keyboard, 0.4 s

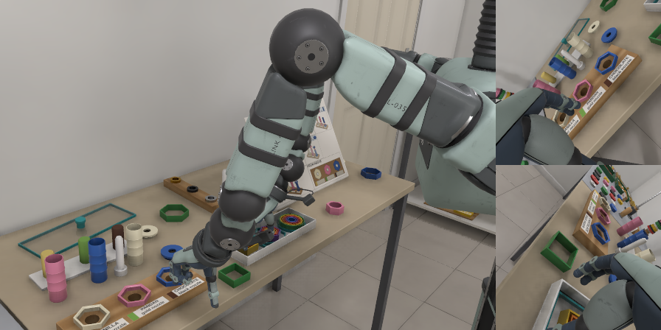R 56 624 1038, 0 100 -1, -83 -1 -56, 67, tips 13 0 105, 20 79 105, 5 79 105, -8 34 56. L -64 534 712, 1 100 1, 73 0 -69, 81, tips 12 9 104, 20 -87 105, 5 -88 105, -8 -34 55. Base. Camera 681, 2 38 93, 100 -5 0

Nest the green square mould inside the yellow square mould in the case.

R> a38 s66 q8 x1 L> s1
